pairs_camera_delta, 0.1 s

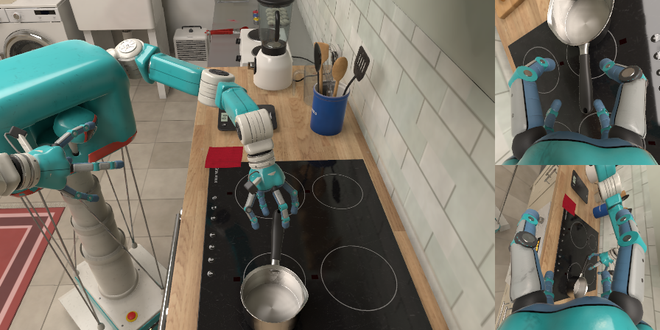R -311 -5 752, 46 -11 88, 89 6 -46, 126, tips 0 -73 123, 72 0 123, 0 72 123, -72 0 123. L 63 119 870, 23 94 24, -90 30 -32, 85, tips 0 49 124, 49 0 123, 0 -49 123, -49 0 123. Camera 801, -1 -76 -65

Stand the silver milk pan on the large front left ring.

R: position x=+0 y=+0 z=+0 | L: position x=-1 y=+3 z=+2 rotation rx=+0.0 ry=-0.4 rz=+0.4 grip=-6 thumb thumb_x=+0 thumb_y=-5 thumb_z=+0 index index_x=-5 index_y=+0 index_z=+0 middle middle_x=+0 middle_y=+5 middle_z=+0 ring ring_x=+5 ring_y=+0 ring_z=+0
